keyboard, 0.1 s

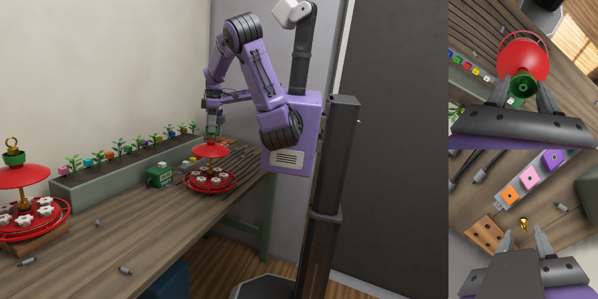R -24 505 1695, 0 100 0, -83 0 -56, 43. L -33 312 1141, 0 100 0, -2 0 -100, 52. Base. Camera 1381, 2 33 94, 100 -5 0

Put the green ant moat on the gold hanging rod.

L> x2
